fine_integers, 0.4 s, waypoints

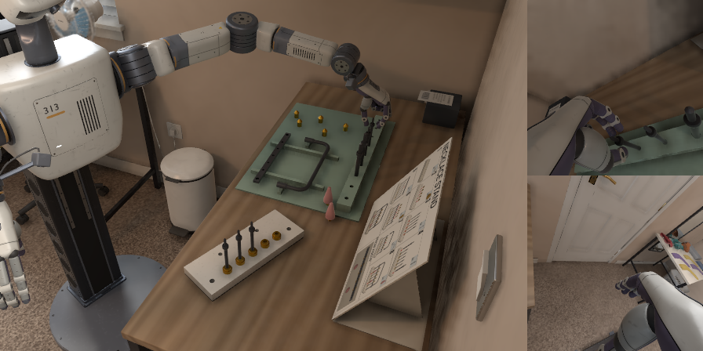R 443 -298 241, 0 -1 -100, 91 -41 0, 96, tips 15 -12 123, 21 106 124, 4 106 125, -13 107 122, -28 104 102. L 537 729 118, 0 -1 -100, -82 -58 1, 22, tips 15 -28 125, 23 -65 126, 7 -65 126, -10 -40 66, -21 -39 59. Base. Camera 1135 -402 897, -54 57 -62, 73 68 -1
44306,-29844,24086,26368,17018,-67,9600,1495,-1204,12306,2111,10565,12424,395,10633,12532,-1254,10669,12163,-2813,10437,10222,53666,72910,11847,27823,-14433,-7,2174,1473,-2849,12484,2348,-6518,12569,679,-6528,12573,-982,-3998,6593,-2146,-3892,5937,0,0,0

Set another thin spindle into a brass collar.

44277,-29861,24091,26368,17019,-61,9600,1492,-1200,12307,2112,10562,12425,393,10631,12533,-1256,10666,12164,-2814,10435,10224,53637,72835,11629,27832,-14424,7,997,1473,-3549,12484,2348,-5918,12569,679,-5927,12573,-984,-3996,6601,-2122,-3895,5944,2,-7,1
